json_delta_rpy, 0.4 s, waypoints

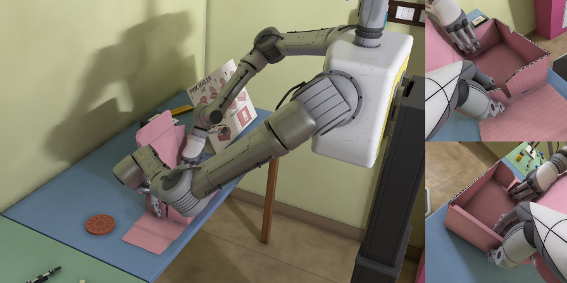R 587 -97 39, 4 -10 -99, -2 99 -10, 21, tips 16 34 133, 25 71 135, 7 71 134, -11 72 131. L 587 134 18, -16 6 -99, 1 100 6, 0, tips 17 -42 134, 26 -56 135, 7 -55 133, -12 -55 130. Base. Camera -143 1184 1051, 39 -77 -51, -88 -48 3

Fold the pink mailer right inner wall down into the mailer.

{"right": {"position": {"x": 0.8, "y": -2.2, "z": -16.8}, "rotation": {"roll": -0.3, "pitch": 0.1, "yaw": 0.0}, "grip": 0.07, "thumb": {"thumb_x": -0.1, "thumb_y": 9.5, "thumb_z": -2.4}, "index": {"index_x": -1.0, "index_y": -6.1, "index_z": -1.3}, "middle": {"middle_x": 0.0, "middle_y": -2.4, "middle_z": -0.1}, "ring": {"ring_x": 0.0, "ring_y": -1.0, "ring_z": 0.0}}, "left": {"position": {"x": -1.8, "y": 1.3, "z": -10.8}, "rotation": {"roll": 0.6, "pitch": 1.9, "yaw": -0.1}, "thumb": {"thumb_x": 2.0, "thumb_y": -20.5, "thumb_z": -8.0}, "index": {"index_x": -2.5, "index_y": 10.1, "index_z": -4.1}, "middle": {"middle_x": -0.3, "middle_y": 3.3, "middle_z": -0.6}, "ring": {"ring_x": 0.5, "ring_y": 0.4, "ring_z": 0.5}}, "base": {"forward": 0.0, "left": -0.1, "turn_left": 0.0}}
